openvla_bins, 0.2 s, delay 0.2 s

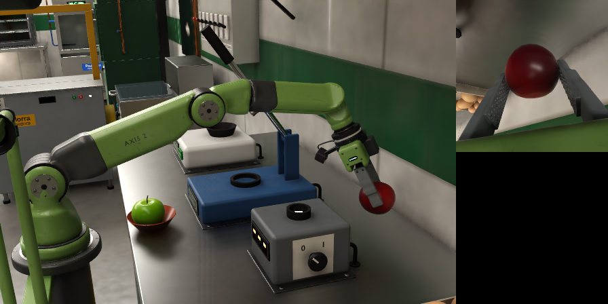R 325 96 1077, 46 88 13, 32 -30 90, 68. Camera 544, -4 -95 -31

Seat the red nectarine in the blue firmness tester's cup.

100 119 139 125 106 130 163
